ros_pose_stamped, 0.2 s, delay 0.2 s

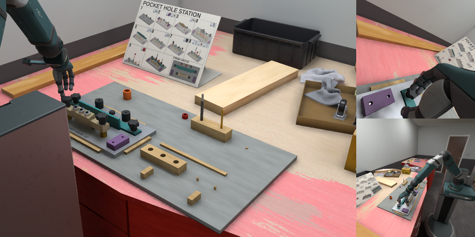R 393 -502 112, 0 0 -100, 53 -85 0, 38, tips 17 22 124, 23 74 126, 6 75 125. Base. Camera -736 309 779, 53 -68 -50, -78 -62 1
pose: {position: {x: 0.3927, y: -0.5023, z: 0.1120}, orientation: {x: -0.961, y: -0.277, z: 0.001, w: 0.001}}
gripper: {position: 0.0378}
thumb: {thumb_x: 0.0170, thumb_y: 0.0222, thumb_z: 0.1240}
index: {index_x: 0.0234, index_y: 0.0745, index_z: 0.1257}
middle: {middle_x: 0.0061, middle_y: 0.0753, middle_z: 0.1249}
base: {forward: 0.0000, left: 0.0000, turn_left: 0.000}

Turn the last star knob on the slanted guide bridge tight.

pose: {position: {x: 0.3882, y: -0.4982, z: 0.1248}, orientation: {x: -0.952, y: -0.306, z: 0.022, w: -0.013}}
gripper: {position: 0.0442}
thumb: {thumb_x: 0.0150, thumb_y: 0.0172, thumb_z: 0.1240}
index: {index_x: 0.0234, index_y: 0.0765, index_z: 0.1247}
middle: {middle_x: 0.0060, middle_y: 0.0764, middle_z: 0.1249}
